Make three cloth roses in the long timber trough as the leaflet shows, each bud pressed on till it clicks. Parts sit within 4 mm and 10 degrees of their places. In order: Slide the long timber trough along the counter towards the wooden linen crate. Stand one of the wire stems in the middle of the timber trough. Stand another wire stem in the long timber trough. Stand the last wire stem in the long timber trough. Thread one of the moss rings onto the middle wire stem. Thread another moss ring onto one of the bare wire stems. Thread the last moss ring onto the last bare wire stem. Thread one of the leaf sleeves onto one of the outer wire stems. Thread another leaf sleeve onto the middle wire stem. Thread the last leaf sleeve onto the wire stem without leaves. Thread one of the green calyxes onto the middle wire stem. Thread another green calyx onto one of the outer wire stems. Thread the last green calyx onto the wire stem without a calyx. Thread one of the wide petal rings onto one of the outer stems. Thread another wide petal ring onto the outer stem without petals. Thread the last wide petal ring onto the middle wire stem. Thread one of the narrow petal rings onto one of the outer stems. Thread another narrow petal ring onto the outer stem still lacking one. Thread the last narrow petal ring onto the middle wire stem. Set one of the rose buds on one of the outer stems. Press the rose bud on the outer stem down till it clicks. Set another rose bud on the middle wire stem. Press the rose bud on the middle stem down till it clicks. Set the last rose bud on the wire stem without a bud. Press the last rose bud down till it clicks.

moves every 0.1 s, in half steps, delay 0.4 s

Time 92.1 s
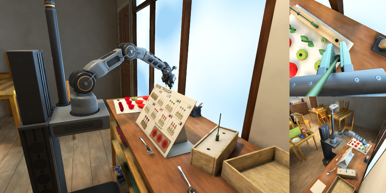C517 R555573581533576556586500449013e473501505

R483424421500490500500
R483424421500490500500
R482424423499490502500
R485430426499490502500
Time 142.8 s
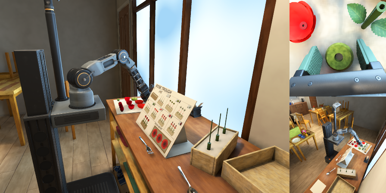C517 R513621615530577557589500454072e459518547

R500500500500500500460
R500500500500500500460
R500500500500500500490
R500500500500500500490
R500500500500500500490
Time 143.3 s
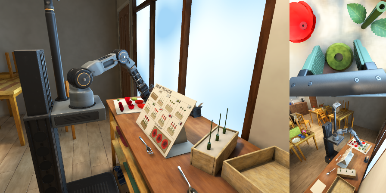C517 R513621615530577557589500454057e459518547

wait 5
R500476500
R501454498
R504436489500498500500
R509434475500496500500
R517426459500494500500
R521420443500494500500
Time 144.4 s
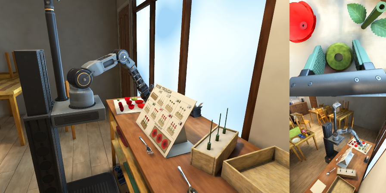C517 R513617615530577557589500454057e458514546

R526418434502494501500
R528420431502492501500
R528422431499492502500
R528422431499492502500
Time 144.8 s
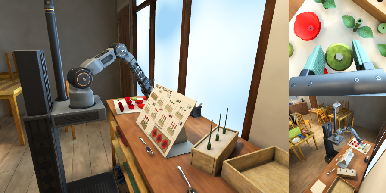C517 R516603609528577558590500456057e456503538

R528422431500492500500
R528422431500492500500
R528420431500492500500
R530420432500492500500
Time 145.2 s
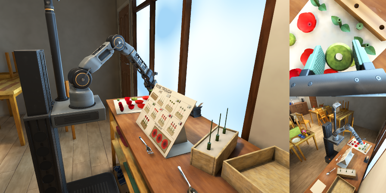C517 R521586595525577559592500461057e454492526

R531420430500492500500
R530422432500492500500
R529422434500492500500
R527428437500494500500
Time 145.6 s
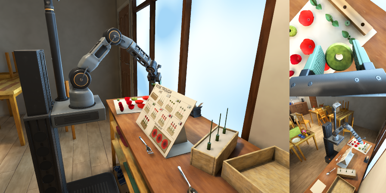C517 R527570580522577560594500466057e451485516

R522444450500494500500
R515460465
R507480483
hold
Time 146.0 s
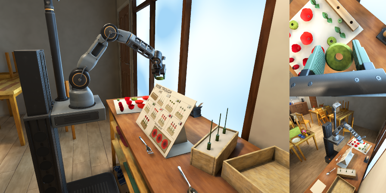C517 R533553566519577561596500471057e449481509

hold
hold
hold
hold
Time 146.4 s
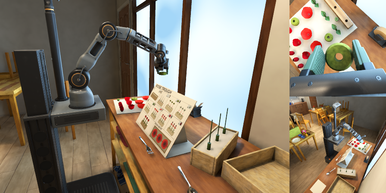C517 R536546559517577562596500473057e449481507

B494500500
B483500500
B470500500
R497496498 B458500499
B448500499
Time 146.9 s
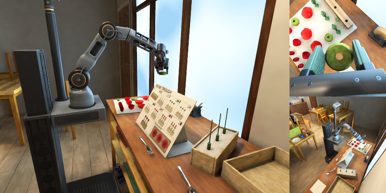C517 R536546559517577562596500473057e448481506

B441500499
B435500499
B433500499
B432500499
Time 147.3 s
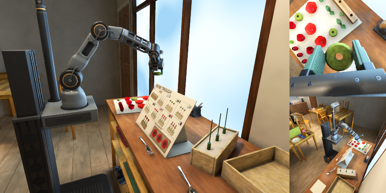C517 R521546553517577562596500473057e434481500

B435500499
B440500499
B448500499
B458500499
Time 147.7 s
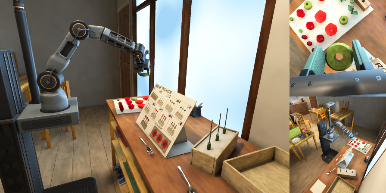C517 R496546542518577562596500473057e409481489

B469500499
B482500500
B494500499
B500500494
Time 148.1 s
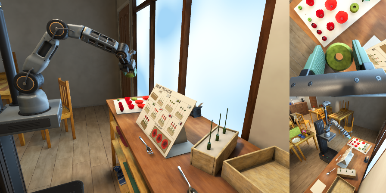C517 R475546533518577562596499473057e388481481

B501500485
B500500474
R499498497 B500500464
B500500455
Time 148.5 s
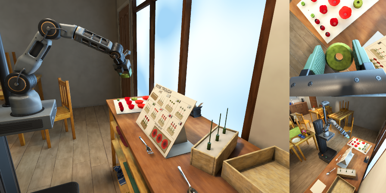C517 R472546530518577562596500472057e384481479

R502500496 B500500448
B500500440
B500500434
B500500428
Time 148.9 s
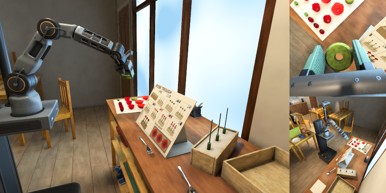C517 R478546516524577560593500463057e385481473

B500500423
B500500419
R500500498 B500500417
B500500415
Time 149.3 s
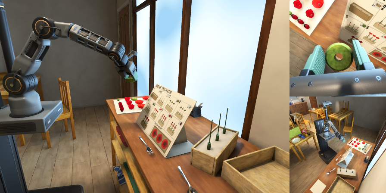C517 R485546487534577554585500447057e387481462

B500500413
B500500414
B500500416
B500500418
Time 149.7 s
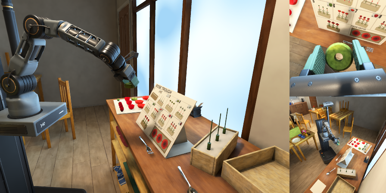C517 R487546449546577544570500428057e385481448

B500500422
B500500427
B500500433
B500500440
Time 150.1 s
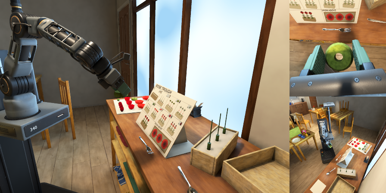C517 R479546411556577532550500413057e380481434

R501500502 B500500448
B500500456
B500500464
B500500474
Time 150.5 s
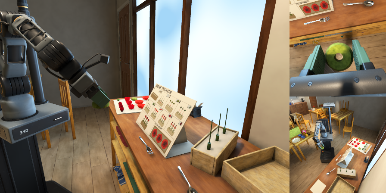C517 R466546382561577520532500405057e373481424

R501500502 B500500484
R502500503 B500500493
B506500498
B517500501
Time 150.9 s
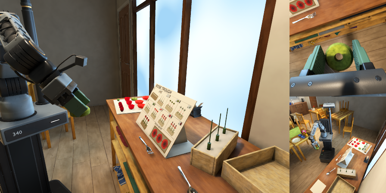C517 R456546367563577514521500402057e369481420

B531500501
B543500501
B553500501
B560500502
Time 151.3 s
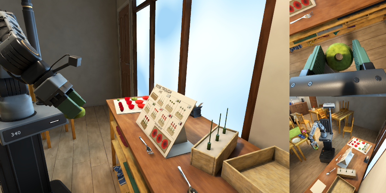C517 R457546365563577512520499402057e371481418

B564500502
B566500502
B564500501
B558500501
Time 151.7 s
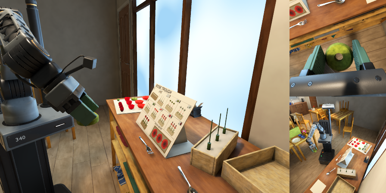C517 R473546351563577513520500402057e387481404

B550500501
B541500501
B528500501
B514500500
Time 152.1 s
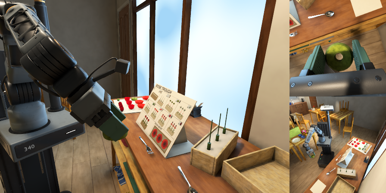C517 R494546335563577513521500402057e407481388

B505500503
B502500510
B504500520
B507501531
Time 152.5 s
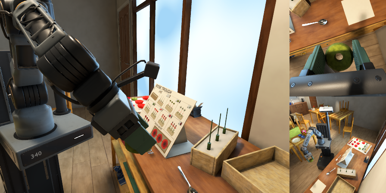C517 R504546327563577513521500402057e417481380

R501500502 B510501540
R502500503 B513501548
B515501555
B517501563
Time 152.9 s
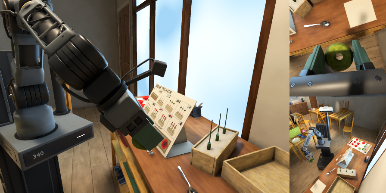C517 R510546333562577516526500403057e420481381

R501500502500498500500 B518502570
B519502575
B521502579
B522502580
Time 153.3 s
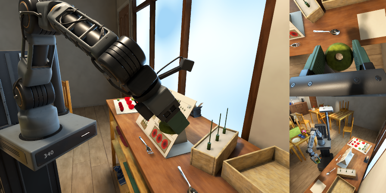C517 R527546352559577526541500409057e431481385

B522502583
B522502584
B522502583
B522502582
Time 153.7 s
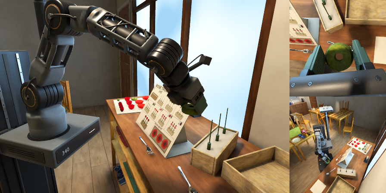C517 R547546384551577539561500421057e445481394

B521502580
B520502575
B518502570
B517502564
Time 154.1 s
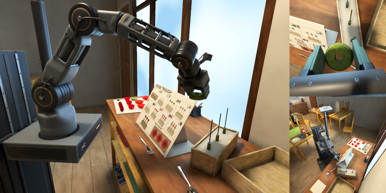C517 R559546422540577550578500438057e458481407

B515502558
B513501550
R501500498 B511501541
B509501533
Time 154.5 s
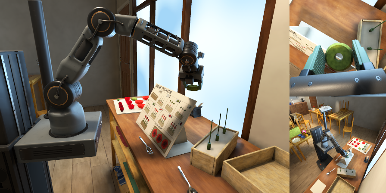C517 R561546455529577557590500456057e466481420

R501500498 B506501525
B503501514
R500498496 B503501506
B511501502
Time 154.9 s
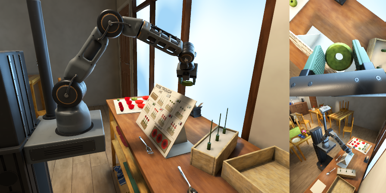C517 R560546476521577561595500467057e470481429

B521501501
B524501497
B515501493
hold
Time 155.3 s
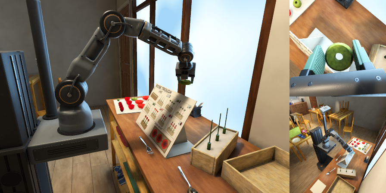C517 R560546480520576561595500470057e471481431

R495496497500502500500
hold
hold
hold
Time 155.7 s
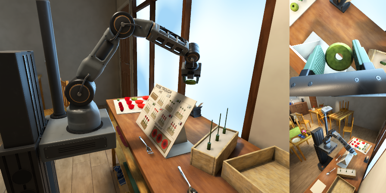C517 R567546482520577561595500470057e478481433

hold
hold
hold
hold
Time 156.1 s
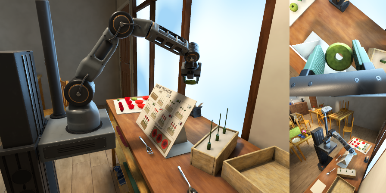C517 R567546482520577561595500469057e478481433

R507506477500498500500 B500500500
R515514449500496500500
R525522421500492500500
R530524403500490500500
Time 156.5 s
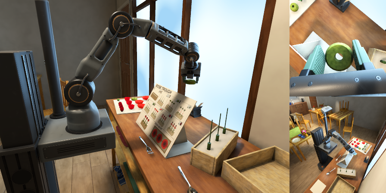C517 R567546482520577561595500469057e477481434

R534528396500490500500
R533528393500490500500
R533528393500490500500
R535528394500490500500
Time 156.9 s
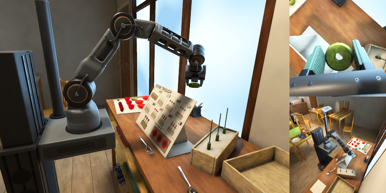C517 R571550468517577562597500474057e482484428

R534528396500490500500
R534530396500490500500
R533530398500490500500
R533530405500490500500
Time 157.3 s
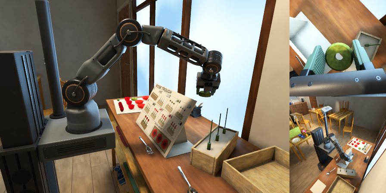C517 R578556445512577563598500481057e491492419

R529528432501492498500
R521526464501494498500
R512516486
hold
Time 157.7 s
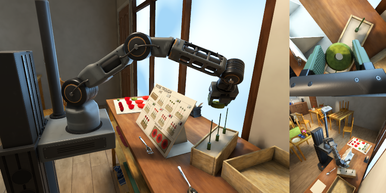C517 R585562424507577564599500489057e500506409

R500500500
hold
R500500504
R501500523
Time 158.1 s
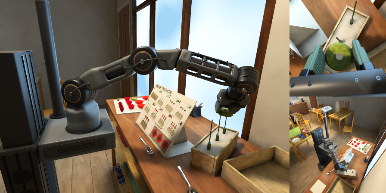C517 R588566418506576564600500491057e503513406

R500500543
R500508552
R500518547
R500534530499500502500
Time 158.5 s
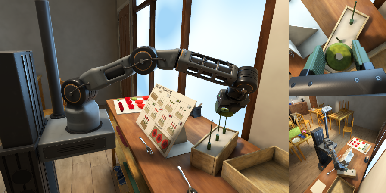C517 R588566420506576564600500491057e503512407

R501548512
R500562500
R501568498
R500574500
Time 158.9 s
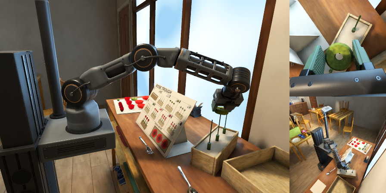C517 R588569430505577564600500491057e503511411

R500574500
R500564500
R501550498
R500528500
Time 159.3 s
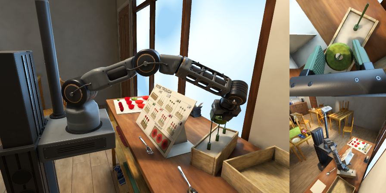C517 R588583430505577564600501491057e506517411

hold
hold
hold
hold
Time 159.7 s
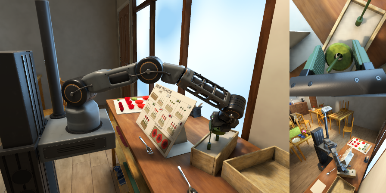C517 R588594430505577564600501491057e508523411

R500504500
R500508500
R502512501
R502512501
R500512500
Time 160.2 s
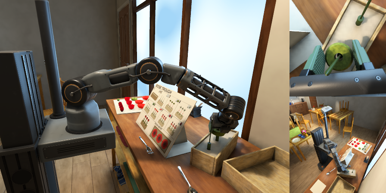C517 R588594430505577564600500491057e508523411

R500510500
R500510500
R500510500
R500512500
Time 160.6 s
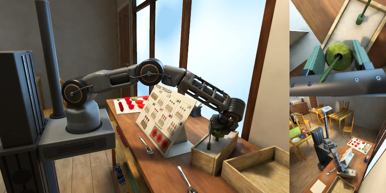C517 R588597430505577564600500491057e508524411

R500512500
R500510500
R500510500
R500510500
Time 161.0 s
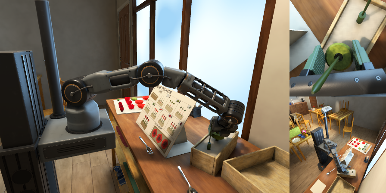C517 R588599430505577564600500491057e509526411

R500512500
R500512500
R500510500500500500510
R500506500500500500509
